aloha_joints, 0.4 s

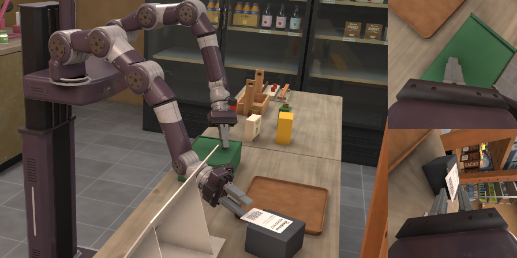R joints 15 77 31 44 13 -49 83, 690 -398 906, 87 -41 -26, 24 -9 97, 28. L joints -10 61 7 92 98 26 36, 544 5 917, 28 -50 -82, -87 -49 -1, 0. Torso joints 816. Base. Camera 846 -1540 1510, -25 91 -32, 96 28 6
[-0.171, 1.062, 0.125, 1.601, 1.704, 0.462, 0.625, 0.00, 0.263, 1.348, 0.547, 0.774, 0.228, -0.847, 1.443, 0.30, 0.816, 0.000, 0.000, 0.000]

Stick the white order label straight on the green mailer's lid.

[-0.174, 1.076, 0.124, 1.592, 1.702, 0.461, 0.631, 0.00, 0.272, 1.430, 0.477, 0.698, 0.230, -0.781, 1.429, 0.30, 0.815, 0.000, 0.000, 0.000]
